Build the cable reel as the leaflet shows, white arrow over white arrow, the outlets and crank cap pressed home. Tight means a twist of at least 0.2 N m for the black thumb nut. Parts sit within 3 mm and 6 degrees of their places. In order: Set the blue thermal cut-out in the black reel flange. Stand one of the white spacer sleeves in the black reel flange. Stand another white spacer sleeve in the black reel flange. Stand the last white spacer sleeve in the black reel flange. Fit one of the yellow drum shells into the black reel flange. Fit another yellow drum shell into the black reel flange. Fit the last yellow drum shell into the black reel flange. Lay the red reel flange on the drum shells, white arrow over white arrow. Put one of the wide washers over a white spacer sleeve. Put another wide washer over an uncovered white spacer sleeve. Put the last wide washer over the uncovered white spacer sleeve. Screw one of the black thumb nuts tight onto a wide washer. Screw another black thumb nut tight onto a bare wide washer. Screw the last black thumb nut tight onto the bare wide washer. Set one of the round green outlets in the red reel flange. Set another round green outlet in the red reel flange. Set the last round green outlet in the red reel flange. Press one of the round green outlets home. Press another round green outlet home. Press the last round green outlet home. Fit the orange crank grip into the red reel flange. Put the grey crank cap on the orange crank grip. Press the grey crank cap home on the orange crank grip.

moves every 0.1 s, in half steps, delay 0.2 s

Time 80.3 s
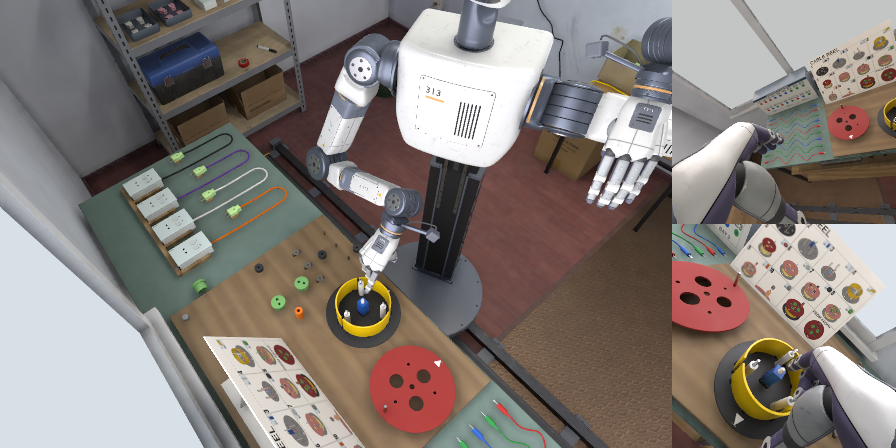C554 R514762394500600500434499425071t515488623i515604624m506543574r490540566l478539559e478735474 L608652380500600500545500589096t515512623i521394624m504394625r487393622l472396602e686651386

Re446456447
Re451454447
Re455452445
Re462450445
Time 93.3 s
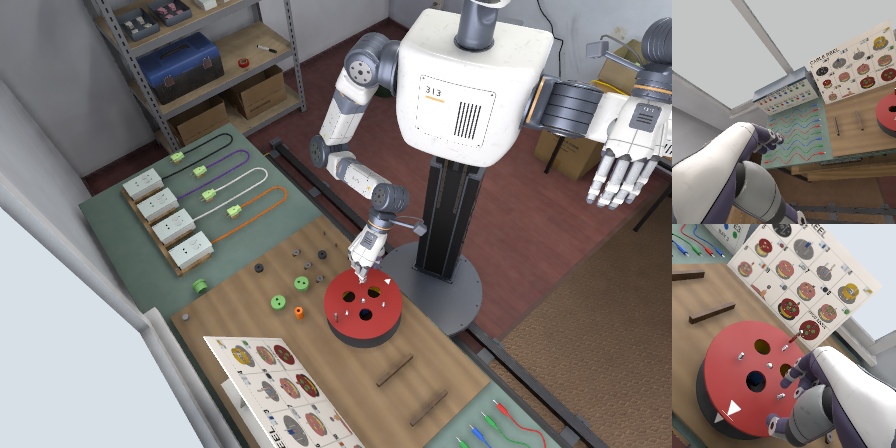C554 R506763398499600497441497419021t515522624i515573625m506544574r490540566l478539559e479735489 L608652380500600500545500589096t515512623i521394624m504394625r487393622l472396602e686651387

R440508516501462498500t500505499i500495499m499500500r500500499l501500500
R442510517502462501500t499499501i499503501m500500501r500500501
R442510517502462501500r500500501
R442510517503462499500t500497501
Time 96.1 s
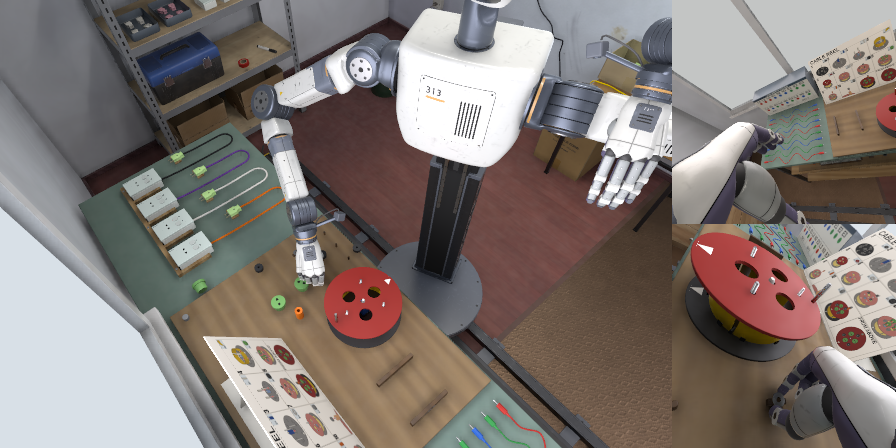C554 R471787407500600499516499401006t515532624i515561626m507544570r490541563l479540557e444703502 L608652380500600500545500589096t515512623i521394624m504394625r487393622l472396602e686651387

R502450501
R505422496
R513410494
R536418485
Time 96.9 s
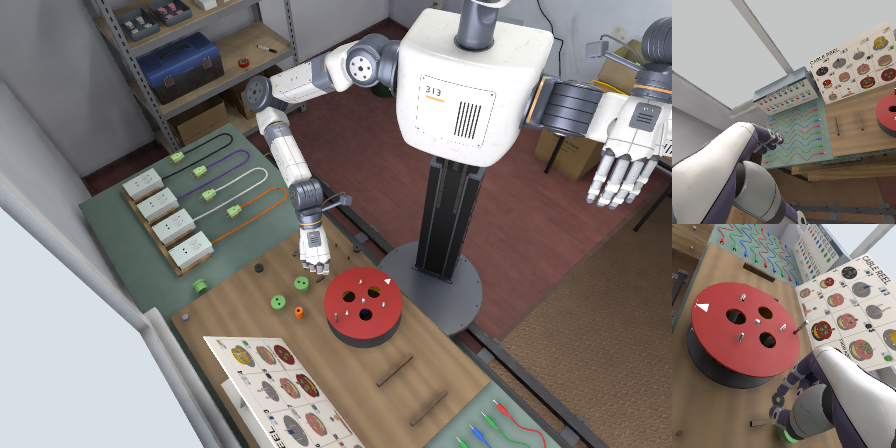C554 R478766405500600500516500401006t515532624i516561626m507544570r490541562l478540556e441698502 L608652380500600500545500589096t515512623i521394624m504394625r487393622l472396602e686651386

R585498464
R564512474
R537524486
R515520495
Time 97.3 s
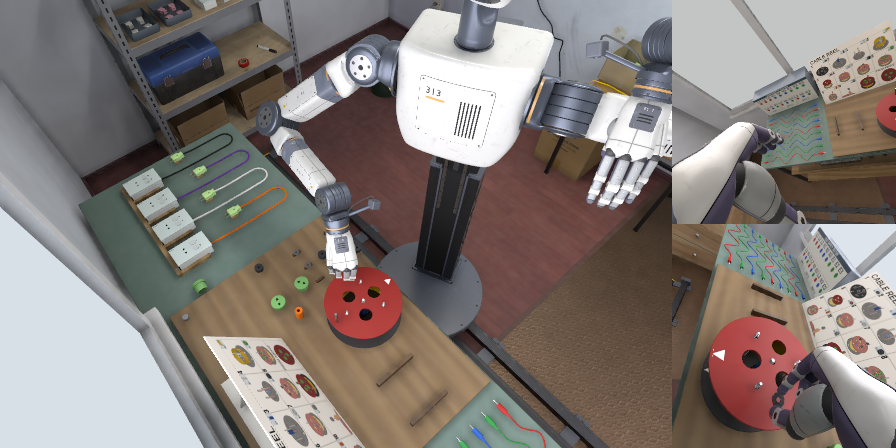C554 R496763397500600500516500401006t515532624i516561626m507544570r490541562l478540556e448712491 L608652380500600500545500589096t515512623i521394624m504394625r487393622l472396602e686651386

hold
hold
hold
hold
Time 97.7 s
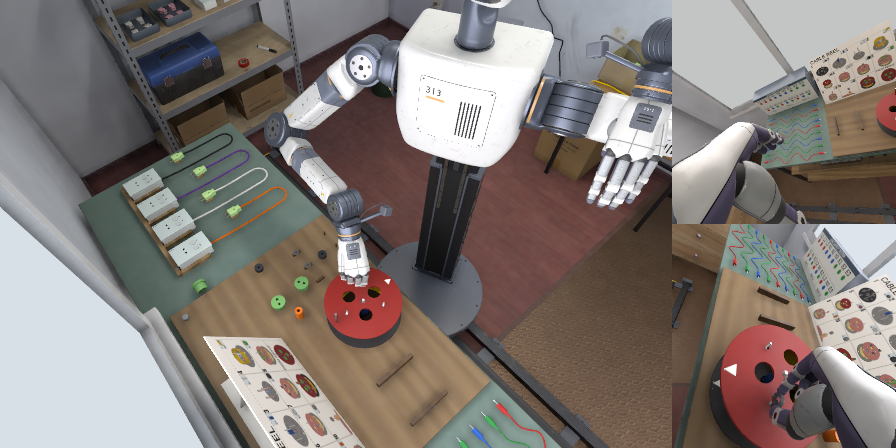C554 R501766395500600500516500401006t515532624i516561626m507544570r490541562l478540556e452717489 L608652380500600500545500589096t515512623i521394624m504394625r487393622l472396602e686651386

R498500499
R498502499
R498504499
R500508500
R500508500
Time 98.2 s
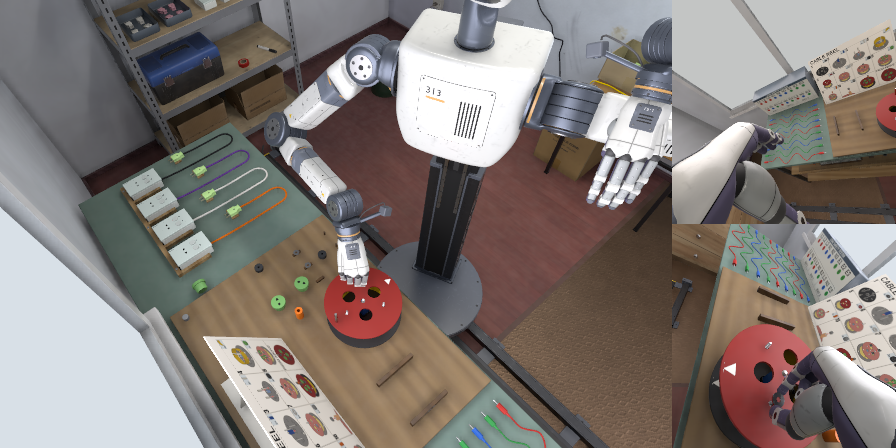C554 R501766395500600500516500401006t515532624i516561626m507544570r490541562l478540556e452717489 L608652380500600500545500589096t515512623i521394624m504394625r487393622l472396602e686651386

R500508500t501503499i500496499r500500499
R500508500
R500508500
hold
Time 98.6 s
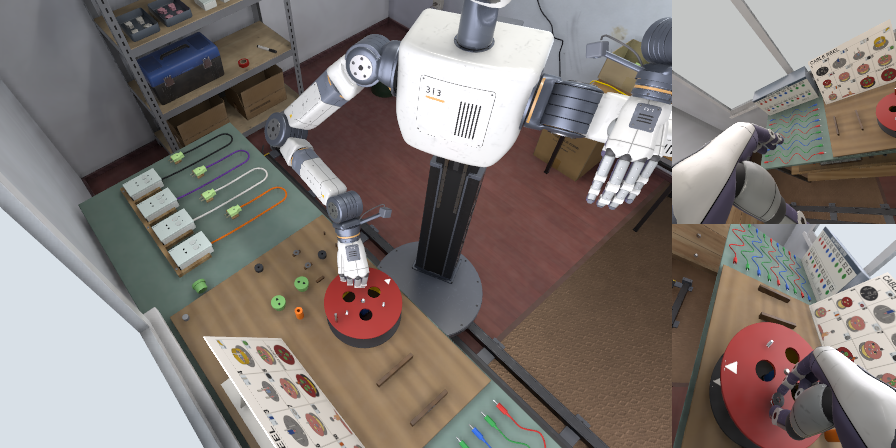C554 R501768395500600500516500401006t515532624i516561625m507544570r490541562l478540556e452717489 L608652380500600500545500589096t515512623i521394624m504394625r487393622l472396602e686651387

hold
hold
Rt500502500i500498500
R500498500t499500500i500499500
Rt500498500i500502500
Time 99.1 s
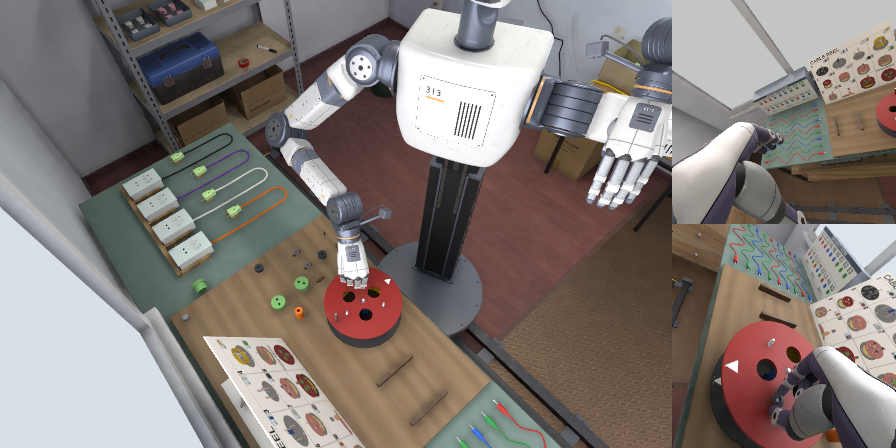C554 R501769395500600500516500401006t516532624i515561626m507544570r490541561l478540556e452717489 L608652380500600500545500589096t515512623i521394624m504394625r487393622l472396602e686651387

R497494501t500496500i500504500
R491474506500496500500t501496500i500505500
R478454517500490500500t500496500i499505500m500500501r500500501l500500501
R450470537500480500500t500496500i500505500m500500502r500500502l500500502
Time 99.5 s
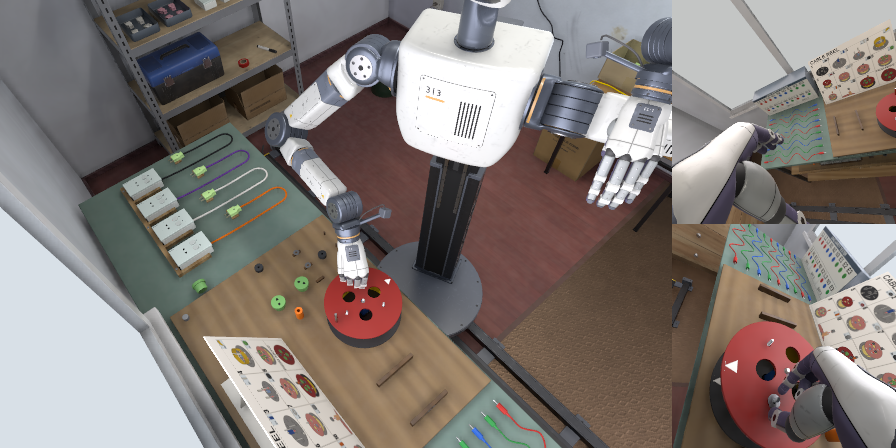C554 R500768395500600500516500401010t515528624i515564626m507544570r490541561l478540556e452717489 L608652380500600500545500589096t515512623i521394624m504394625r487393622l472396602e686651386

R427502555500470500500
R413522565500464500500m500500502r500500502l500500502
R410526566501464498500m500500502r500500502
R412524563501464498500
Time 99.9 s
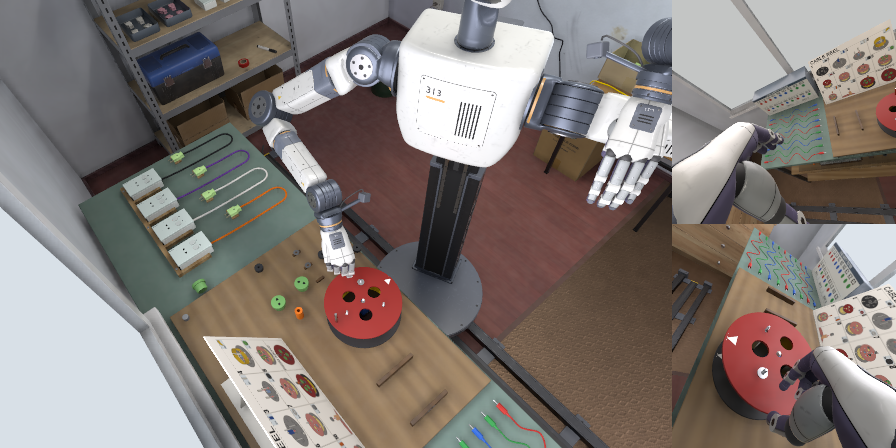C554 R489764404499600500532500405017t515524624i515569626m507544571r490541563l478540557e443704496 L608652380500600500545500589096t515512623i521394624m504394625r487393622l472396602e686651387

R415524562500466500500m500500502r500500502l501500501
R416524560500466500500r500499501
R419524560500468500500
R420526558500468500500l500499501
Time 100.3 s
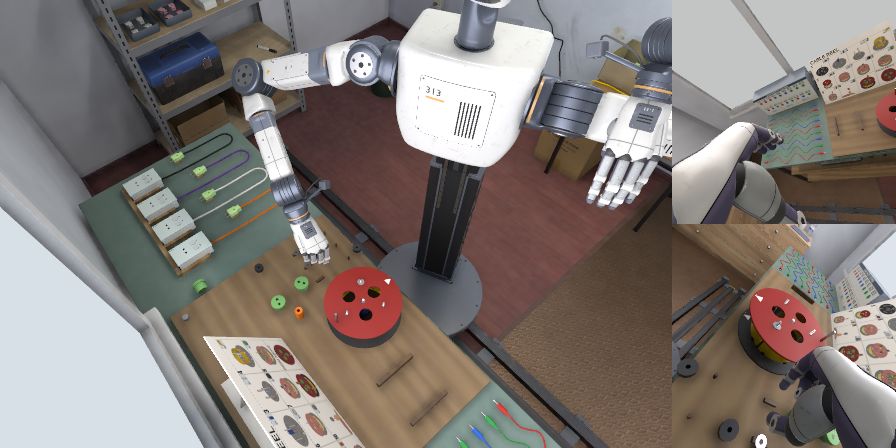C554 R470769418499600500555500417018t515524624i516570626m507544574r490541566l479540559e435684504 L608652380500600500545500589096t515512623i521394624m504394625r487393622l472396602e686651387

R426532557501468498500
R445542541501474498500
R474548519498486499500
R493538507500494500500
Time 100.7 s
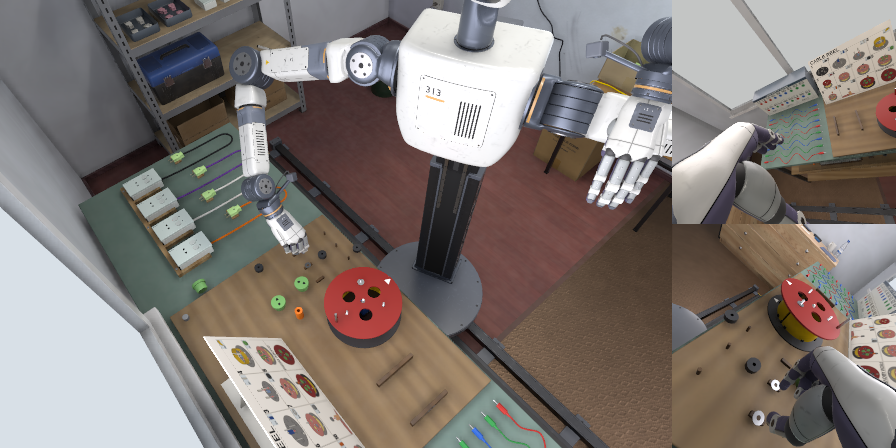C554 R454775430500600500572500431018t515524624i516570626m507544574r490540566l479539560e434678508 L608652380500600500545500589096t515512623i521394624m504394625r487393622l472396602e686651387

R499516502
hold
R502500501
hold
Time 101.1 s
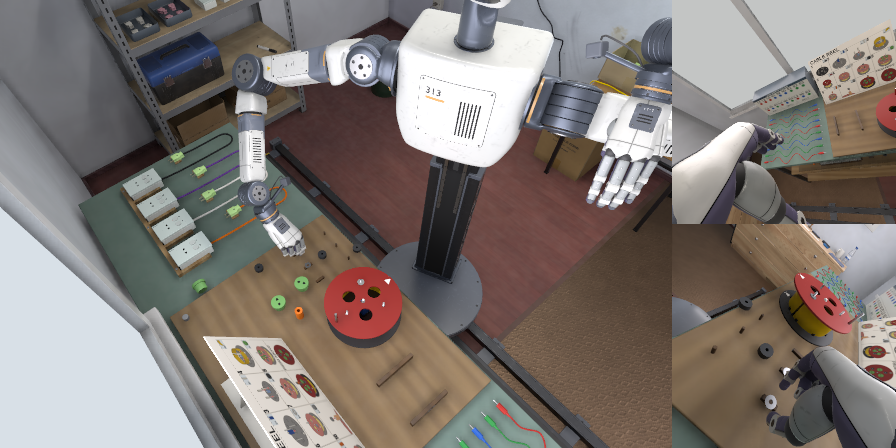C554 R452782431500600500575500434018t515524624i516570626m507544574r490540566l479539560e435682507 L608652380500600500545500589096t515512623i521394624m504394625r487393622l472396602e686651387

hold
R500510500
R501522498t500505500i500494500
R501528498
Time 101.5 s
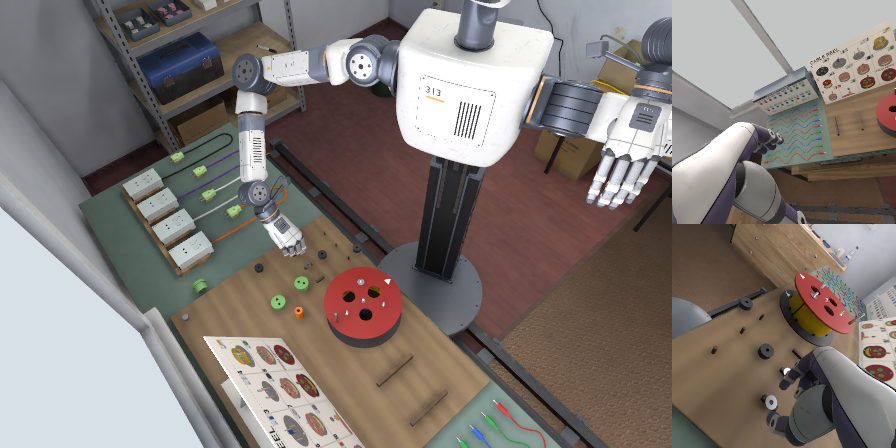C554 R452782431500600500575500434018t515524624i516570626m507544574r490540566l479539560e435682507 L608652380500600500545500589096t515512623i521394624m504394625r487393622l472396602e686651387

R501524498i500493499
R501516498t500504500i500495499
R501508498t500504500i500497500
hold
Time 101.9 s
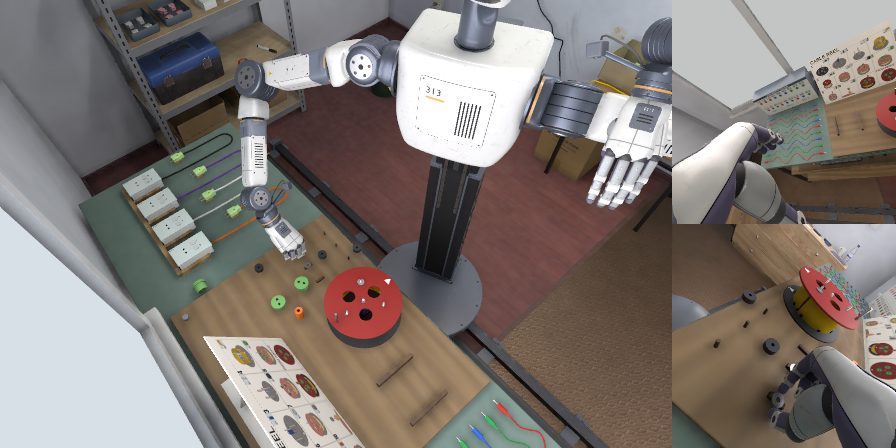C554 R452787431500600500575500434010t516529624i516563625m507544574r490540566l479539560e436686506 L608652380500600500545500589096t515512623i521394624m504394625r487393622l472396602e686651386

Rt500504499i500497499m500500499l500500499
Rt500504499i501496499m500500497r500501498l500501498
Rr500500497l501500498
Rm500500497r500500497l501501498
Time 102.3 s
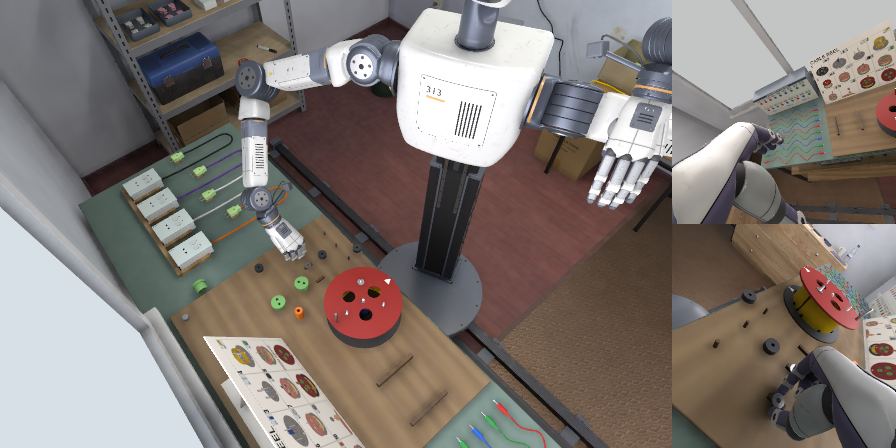C554 R452787431500600500575500434008t516530625i516561625m507544574r490540566l478539559e436686506 L608652380500600500545500589096t515512623i521394624m504394625r487393622l472396602e686651387

R499498502i500496499r500500498l500501498
R500472500
R505440492500498500500
R522426466500494500500
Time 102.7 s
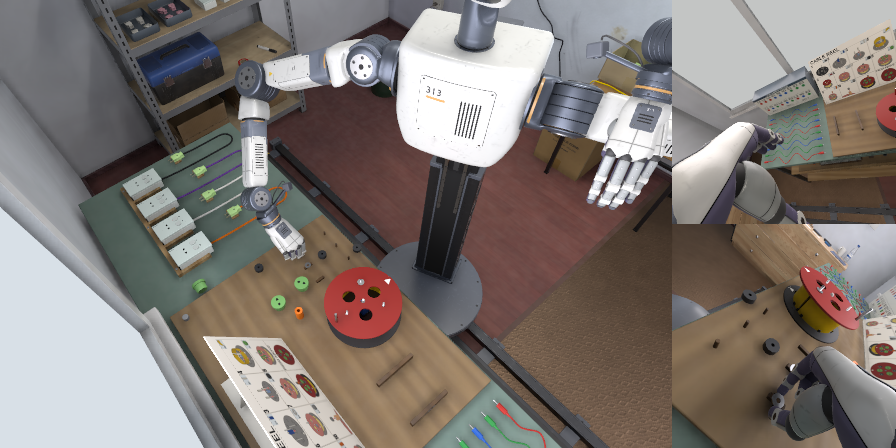C554 R452786431500600500575500434007t516531624i516560625m507544570r490540562l479540557e436686506 L608652380500600500545500589096t515512623i521394624m504394625r487393622l472396602e686651387

R540432440500490500500
R554450419500486500500
R560468410500484500500e498542437
R562476407500484500500e501548425
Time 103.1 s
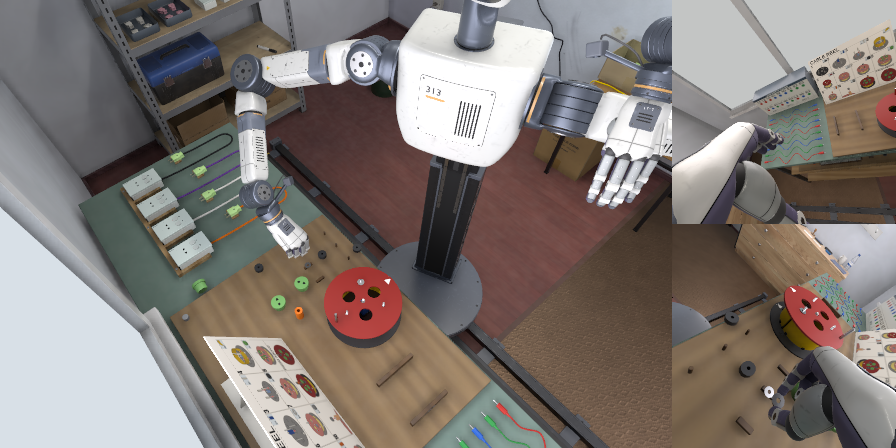C554 R458772422500600500579500438007t516530624i516560625m507544570r490540562l478540556e434682505 L608652380500600500545500589096t515512623i521394624m504394625r487393622l472396602e686651386

R560476406500484500500e505548418
R562476407500486500500e509546411
R565474406500484500500e514540404
R561476408500484500500
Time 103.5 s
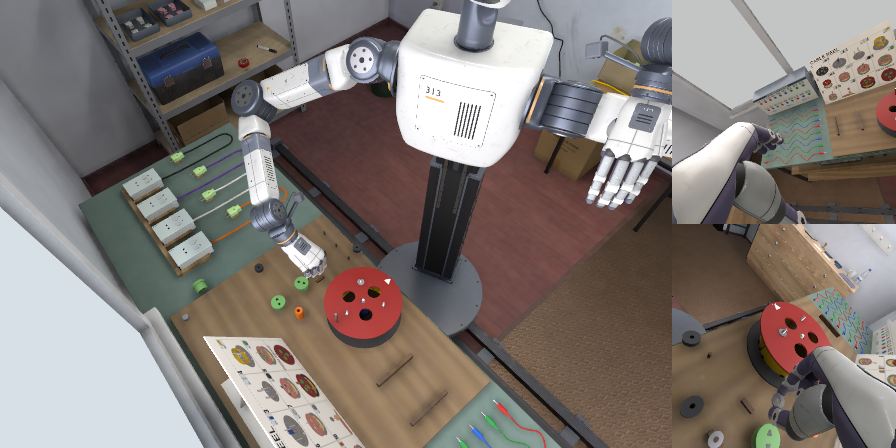C554 R471767402500600500585500448007t516530624i516560625m507544570r490540562l478540556e435692490 L608652380500600500545500589096t515512623i521394624m504394625r487393622l472396602e686651386

R562478407498484499500
R561482408498484499500
R556488417500486500500
R539512442500490500500
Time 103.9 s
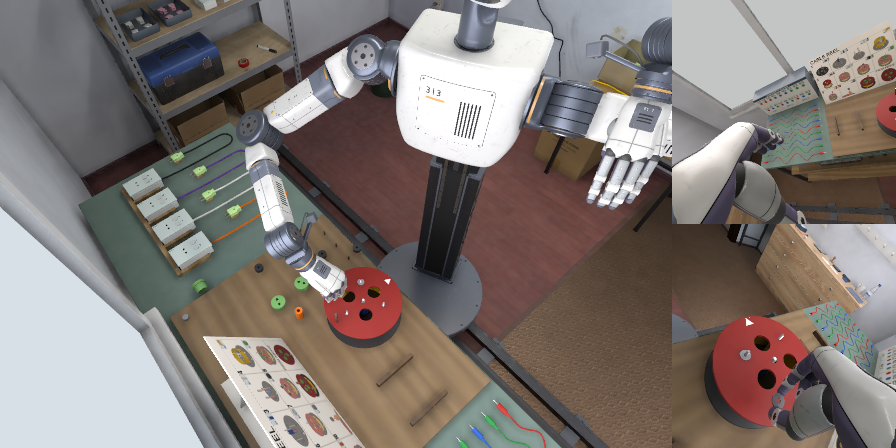C554 R484762382500600500591500458007t516530624i516560625m507544570r490540562l478540556e439699469 L608652380500600500545500589096t515512623i521394624m504394625r487393622l472396602e686651386

R520536472
R506532494
hold
hold
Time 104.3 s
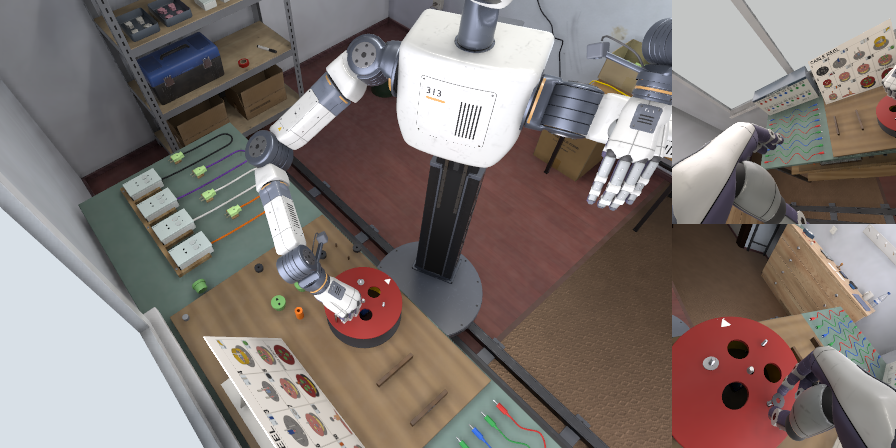C554 R492766372500600501593500464007t516530624i516560625m507544570r490540562l478540556e445704455 L608652380500600500545500589096t515512623i521394624m504394625r487393622l472396602e686651386

hold
hold
R501502498
R501502498
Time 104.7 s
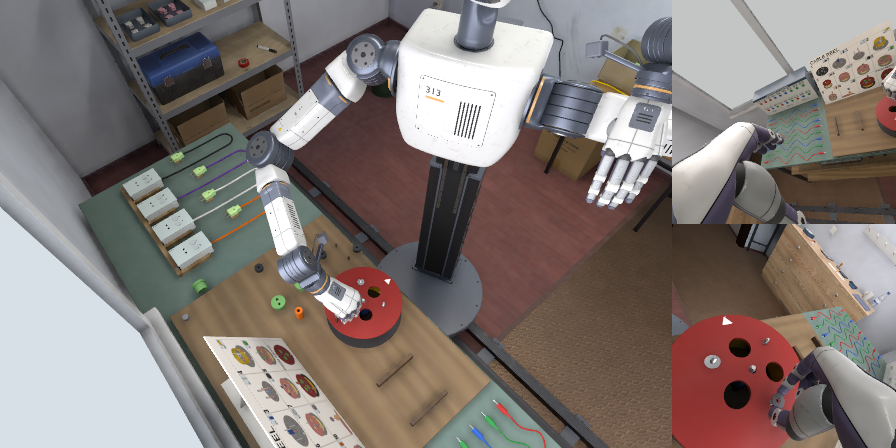C554 R491766372500600500593500464007t516530624i516560625m507544570r490540562l478540556e446705455 L608652380500600500545500589096t515512623i521394624m504394625r487393622l472396602e686651386

R501504498
R500506500
R500508500
R500508500
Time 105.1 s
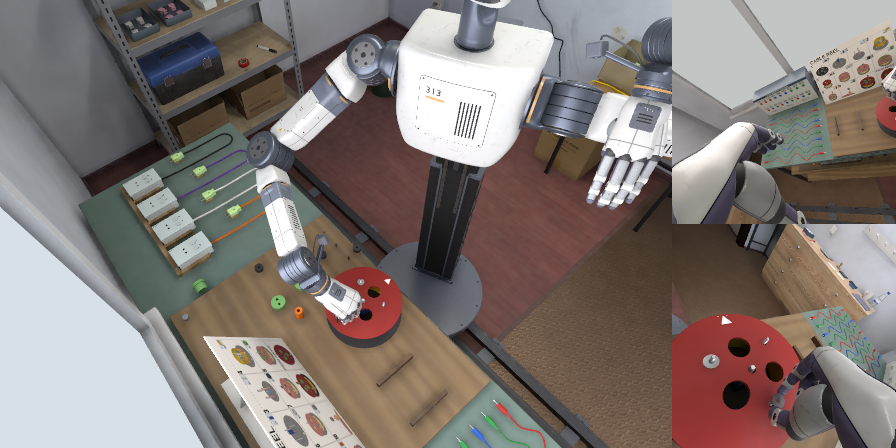C554 R492767372500600500593500464007t516530624i516560625m507544570r490540562l478540556e446705454 L608652380500600500545500589096t515512623i521394624m504394625r487393622l472396602e686651386

R500508500
R500508500
hold
hold
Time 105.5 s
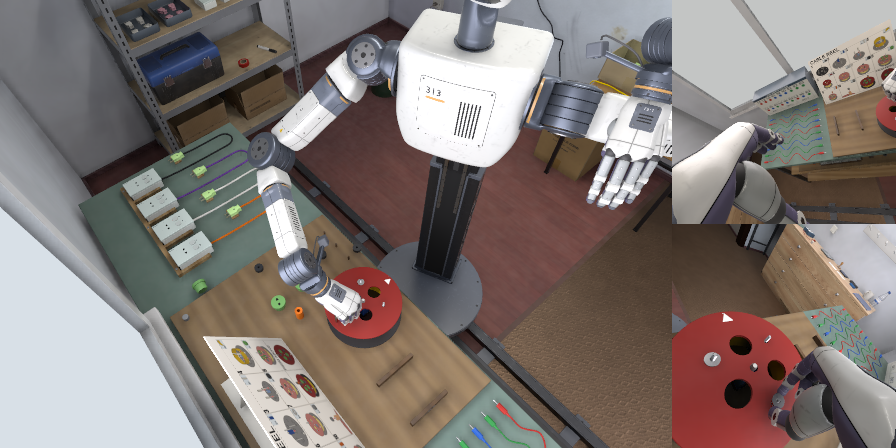C554 R492768372500600500593500464007t516530624i516560625m507544570r490540562l478540556e446705454 L608652380500600500545500589096t515512623i521394624m504394625r487393622l472396602e686651386

hold
Rt500502500i500499500
Rt500499500i500499500
Rt500498500i500502500
R497494501t500496500i500504500
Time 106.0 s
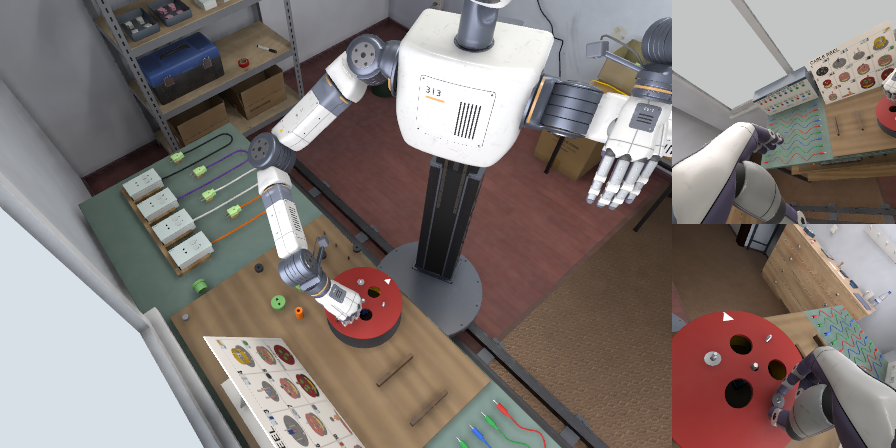C554 R492769372500600500593500464007t516530625i515561625m507544570r490540562l478540556e447706454 L608652380500600500545500589096t515512623i521394624m504394625r487393622l472396602e686651386

R494472506500502500500t500496500i500505500
R489452517500504500500t500496500i500506500m500500501r500500501l500500501
R471460545500510500500i500505500m500500502r500500502e464470553
R454482572500516500500l500499502
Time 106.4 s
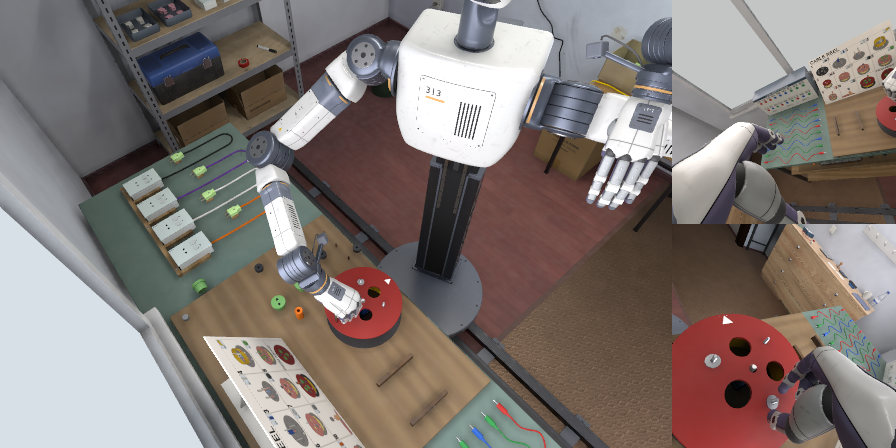C554 R491765373500600500593500463013t515526625i516565625m507544570r490540562l478540556e446705455 L608652380500600500545500589096t515512623i521394624m504394625r487393622l472396602e686651386

R444500588500518500500m499500502r500500502l501499502
R443506589500518500500r500500502l500500501
R444508588501518498500m500500502l500500501
R444508588501518498500i500501500
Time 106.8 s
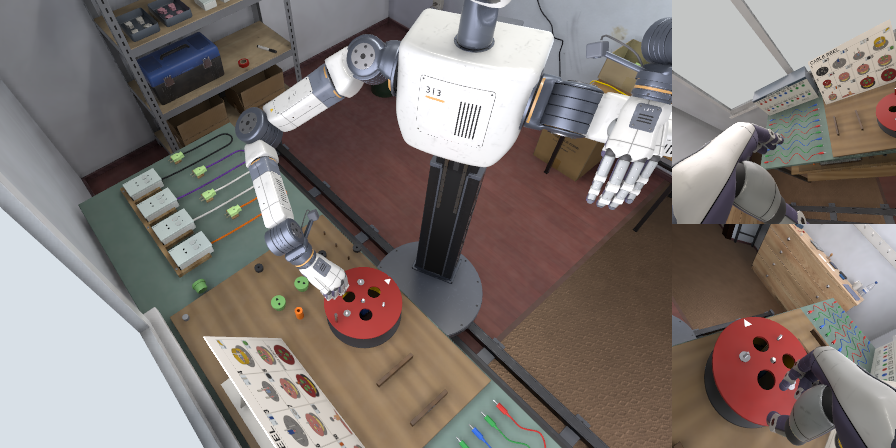C554 R481762388500600500588500453017t515524625i516569625m506544573r490540565l479539559e438699471 L608652380500600500545500589096t515512623i521394624m504394625r487393622l472396602e686651387

R443510589500518500500m500500501
R445514586500518500500
R451528576500516500500i499500500
R460542562500514500500
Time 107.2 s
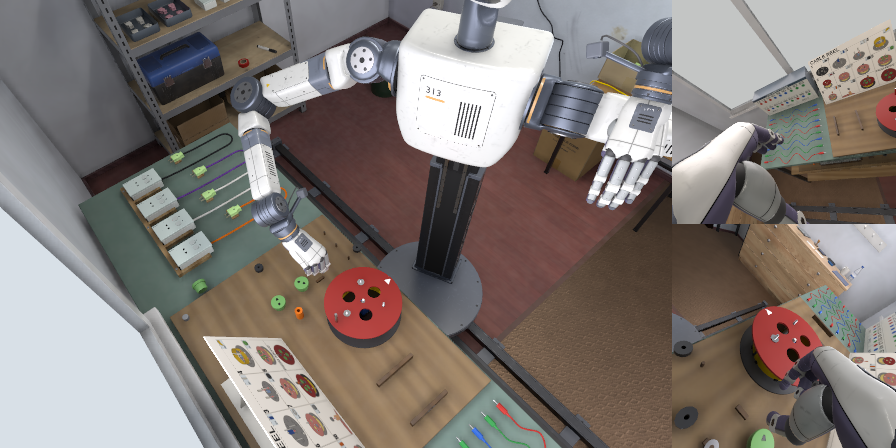C554 R469763407500600500581500442018t515524625i516570625m506544574r490540566l478539559e434690492 L608652380500600500545500589096t515512623i521394624m504394625r487393622l472396602e686651387

R473556542502510501500
R484562525
R494560510500502500500e505522492
R498552503
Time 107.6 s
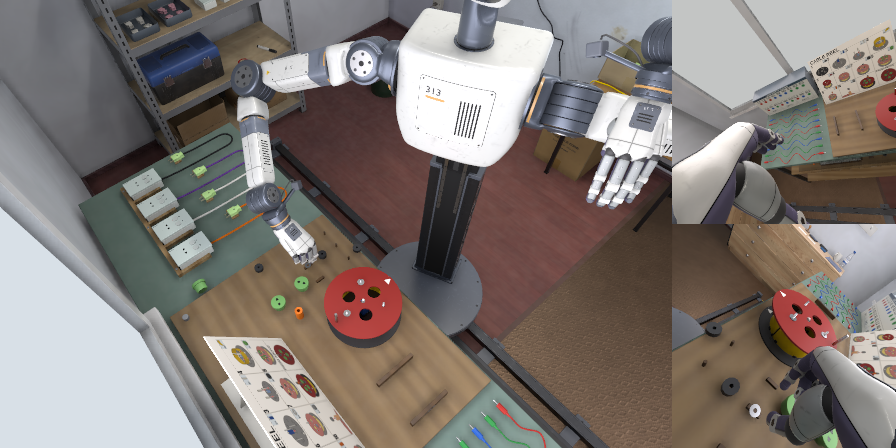C554 R462773418500600500576500435018t515524625i515570625m506544574r490540566l478539559e434684502 L608652380500600500545500589096t515512623i521394624m504394625r487393622l472396602e686651387

R500532500
hold
hold
hold
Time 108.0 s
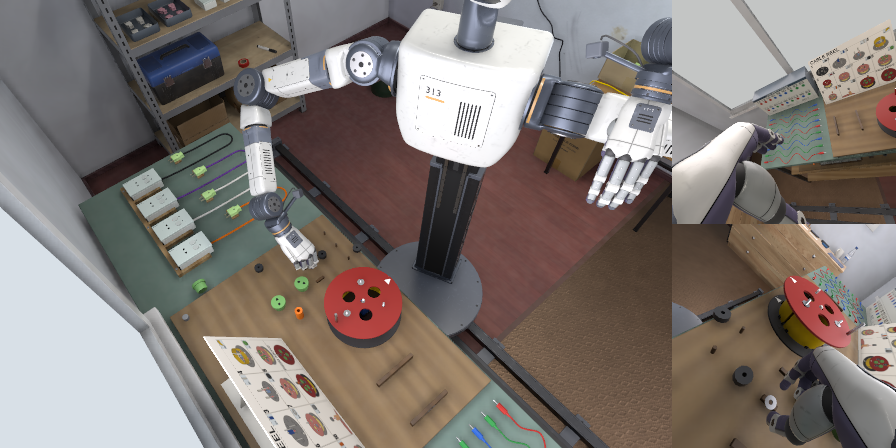C554 R461782419500600500575500434018t515524625i515570625m506544574r490540566l478539559e436689501 L608652380500600500545500589096t515512623i521394624m504394625r487393622l472396602e686651386

R500510500
R501522498t500506500i500495500
R503526499
R500524500i500494500
R501516498t500505500i501494500
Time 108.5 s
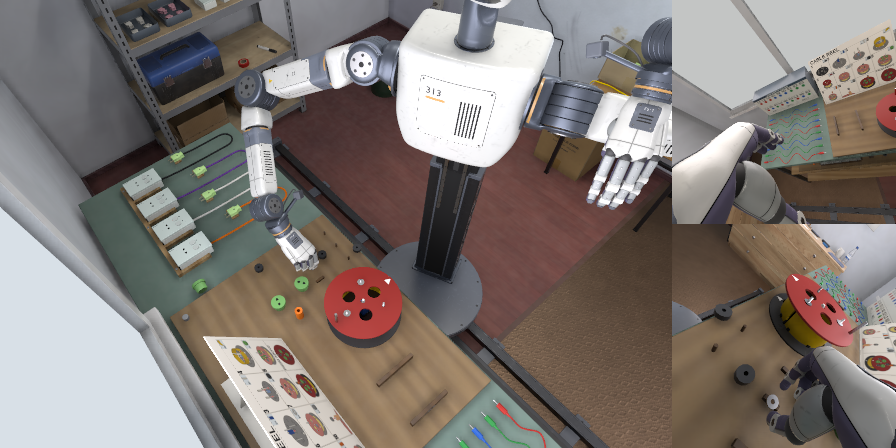C554 R461784419500600500575500434016t515525625i515569626m506544574r490540566l478539559e436691500 L608652380500600500545500589096t515512623i521394624m504394625r487393622l472396602e686651386

Rt500503499i501496499m500500499
Rt500505499i501496499m500500497r500500498l501500498
R499506502t500505499i500495499r500500497
Ri500496499m500500497l500500498
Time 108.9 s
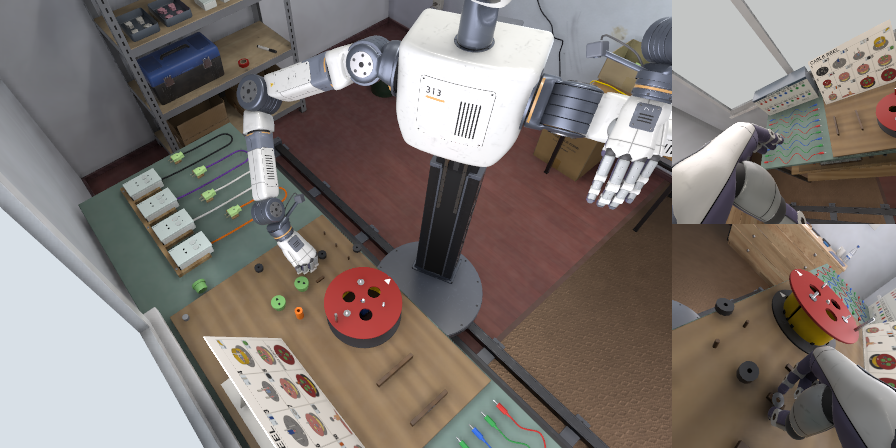C554 R462787419500600500575500434008t516531625i516563626m506544574r490540566l478539559e437693499 L608652380500600500545500589096t515512623i521394624m504394625r487393622l472396602e686651386

Rr500501498l500500498
Rm500500498
R497500501
R497476501
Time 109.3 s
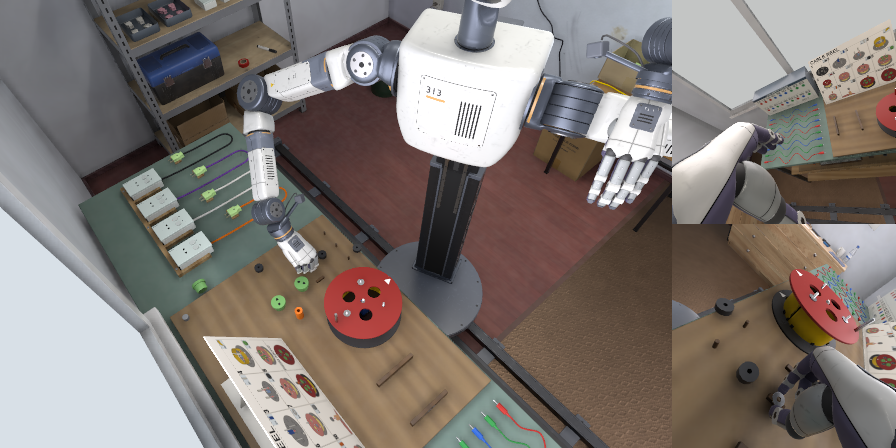C554 R462787419500600499575500434006t515532624i515563625m506544571r490541563l479539557e437693499 L608652380500600500545500589096t515512623i521394624m504394625r487393622l472396602e686651386

R501446498
R511420490500504500500t500503499
R528412482501510498500
R549426465500518500500
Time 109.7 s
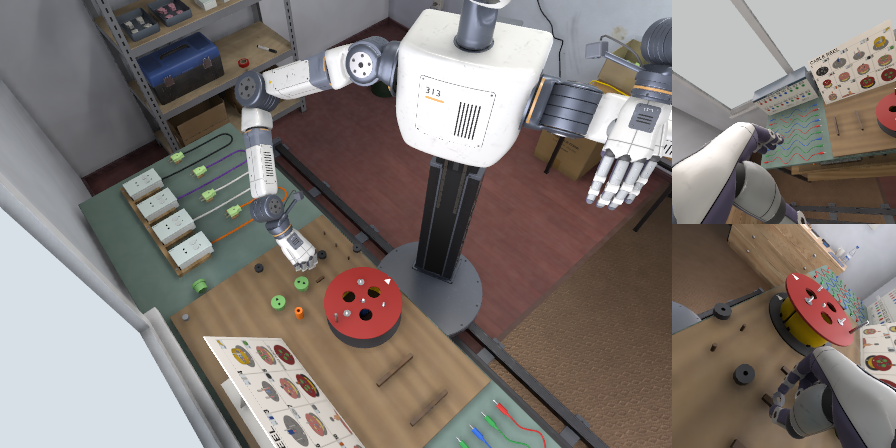C554 R462782419500600500575500434006t515533624i515562625m506544569r491541562l479539556e436689501 L608652380500600500545500589096t515512623i521394624m504394625r487393622l472396602e686651386

R566448449500524500500
R577468440501528498500
R580482437501530498500
R581488436500532500500
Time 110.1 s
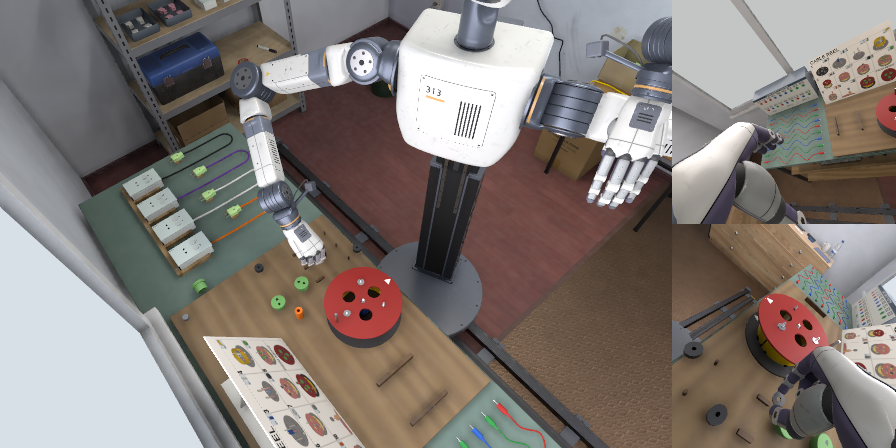C554 R471767412499600500567500426006t515532624i515562625m506544569r491541562l479539556e434685500 L608652380500600500545500589096t515512623i521394624m504394625r487393622l472396602e686651386

R583488437500532500500
R581488436500532500500
R581486436500532500500
R581488436500530500500
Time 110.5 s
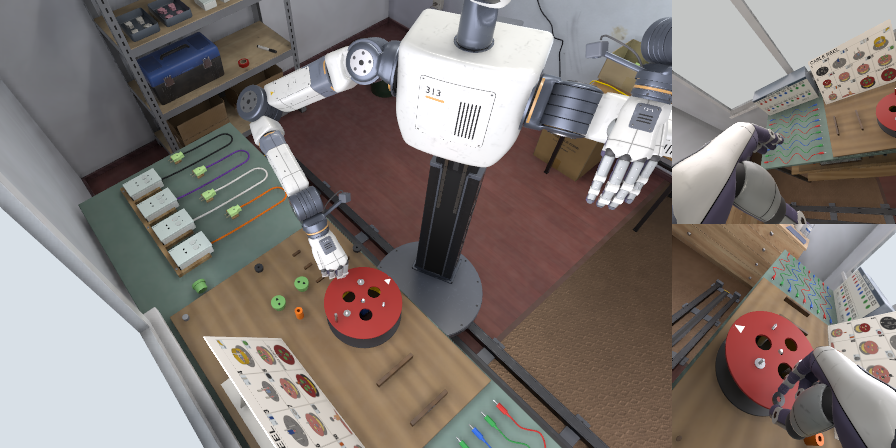C554 R488763399500600501549501413006t515532624i515562625m506544569r491541562l479539556e438698490 L608652380500600500545500589096t515512623i521394624m504394625r487393622l472396602e686651386

R580490437499530502500
R577496440499530502500e568564427
R571502445498526499500
R546522465500516500500
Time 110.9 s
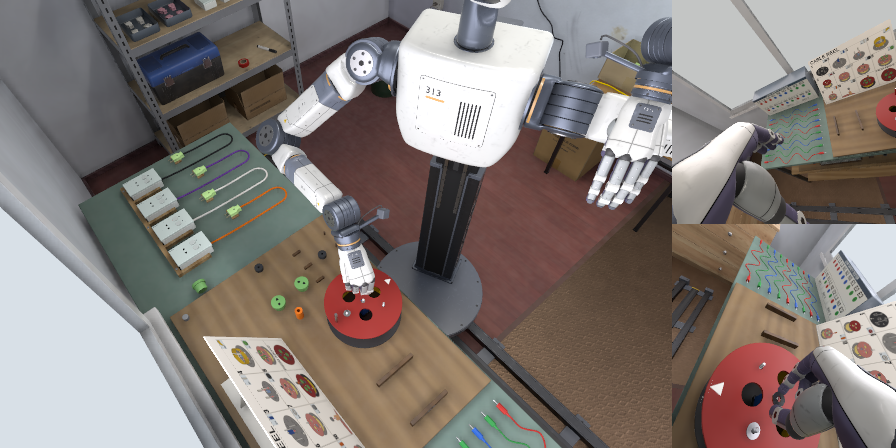C554 R505761385500600501529501404006t515532624i515562625m506544569r491541562l479539556e450715475 L608652380500600500545500589096t515512623i521394624m504394625r487393622l472396602e686651386

R520538487500508500500
R504530498
hold
hold
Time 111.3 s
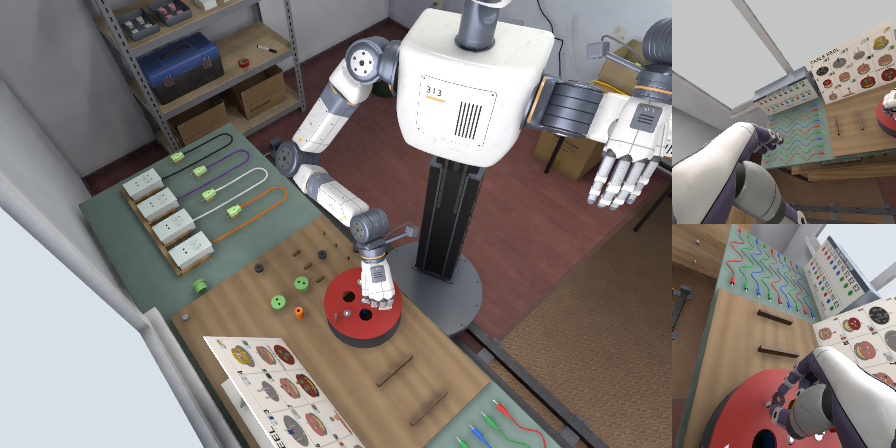C554 R516765377500600501515501401006t515532624i515562625m506544569r491541562l479539556e461724467 L608652380500600500545500589096t515512623i521394624m504394625r487393622l472396602e686651387

hold
hold
R499500502
R496502502
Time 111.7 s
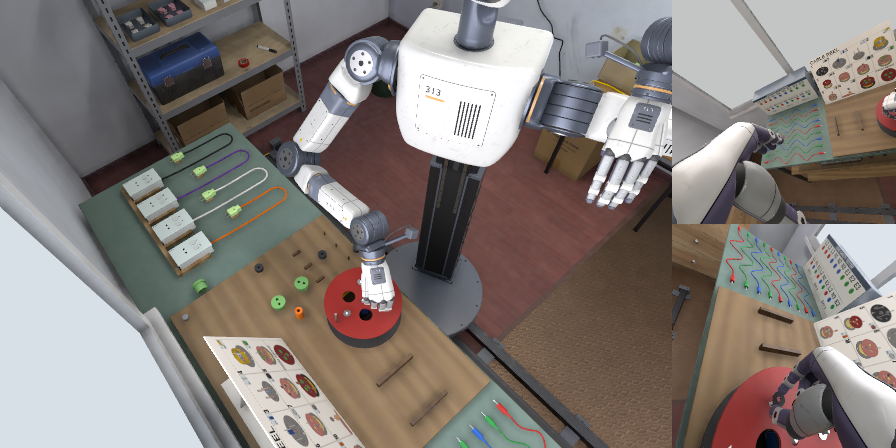C554 R516766377500600500515500401006t515532624i515562625m506544569r491541562l479539556e461724467 L608652380500600500545500589096t515512623i521394624m504394625r487393622l472396602e686651387

R496504502
R499508502
R500508500
R500508500
